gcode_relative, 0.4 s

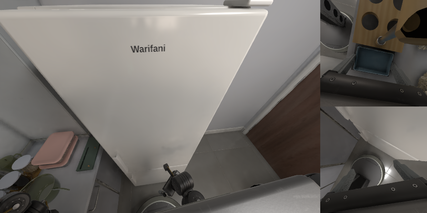R 261 -82 202, 23 26 -94, 64 -76 -5, 110. L 175 480 186, -26 1 -97, 6 100 0, 99. Base. Camera 130 -16 976, 70 -14 -70, -19 -98 0

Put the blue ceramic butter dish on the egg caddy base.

T2 G91 G1 X0.3 Y-0.1 Z0.4 A0.2 B0.2 C-0.1 S110.0
